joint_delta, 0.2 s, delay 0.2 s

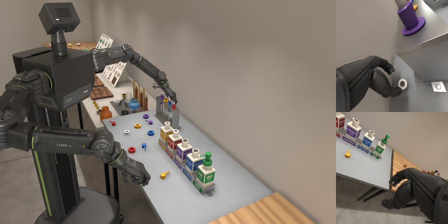R joints 87 60 -98 91 87 -43 3, 587 -279 199, 0 0 -100, 87 49 0, 44, tips 12 11 105, 20 68 105, 5 68 105, -8 33 55, -18 32 50. L joints 105 94 -147 67 159 -32 -81, 347 642 62, 0 -1 -100, -99 15 -1, 43, tips 12 -12 104, 20 -67 105, 5 -67 105, -8 -34 56, -18 -33 50. Torso joints 758. Base. Camera 933 -873 829, -33 83 -45, 92 39 4

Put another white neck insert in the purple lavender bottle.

R500500500500500500500501t500500500i500500500m500500500r500500500l500500500 L478484489493563508456499t500500500m500500500r500500500l500500500 B500500500
